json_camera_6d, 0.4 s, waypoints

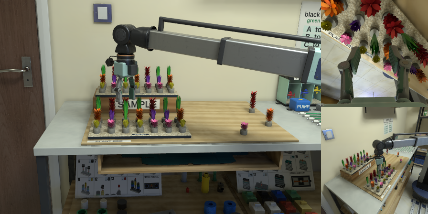R -129 -35 1161, -3 96 29, 65 -20 73, 53. Base. Camera 445, 3 -96 -29
{"arm": {"position": [-0.129, -0.035, 1.161], "rotation": [-0.757, -0.209, 0.619, 0.653, -0.199, 0.731], "gripper": 0.053}, "base": [0.000, 0.000, 0.000]}

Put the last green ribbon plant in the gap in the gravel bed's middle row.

{"arm": {"position": [-0.111, -0.100, 1.127], "rotation": [-0.516, -0.262, 0.816, 0.856, -0.124, 0.502], "gripper": 0.096}, "base": [0.000, 0.000, 0.000]}
